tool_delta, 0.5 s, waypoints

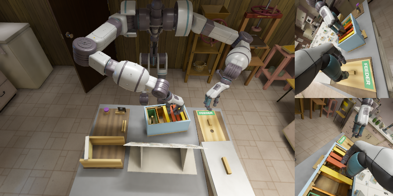R 162 807 631, -8 100 -3, 99 9 13, 15, tips 21 37 155, 30 72 155, 6 73 154. L 428 803 674, 14 97 -22, 88 -2 48, 31, tips 21 -32 153, 30 -84 155, 6 -84 154. Base. Camera 954, 0 73 68, 100 0 0

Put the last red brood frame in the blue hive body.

R501501506499497500485t500512497i500493498m500493497 L500500500500500500499t500500500i500500500m500500500
